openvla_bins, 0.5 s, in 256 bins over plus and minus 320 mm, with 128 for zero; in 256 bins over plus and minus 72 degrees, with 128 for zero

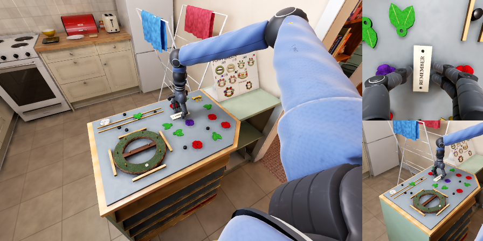R -7 -49 1006, 0 73 69, -47 -60 64, 48, tips 0 -36 176, 15 34 178, -15 35 178. Base. Camera 681, 0 -73 -68

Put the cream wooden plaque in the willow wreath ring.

128 126 126 128 128 128 65 128 130 128 128 126 128 128 126 128 128 128 128
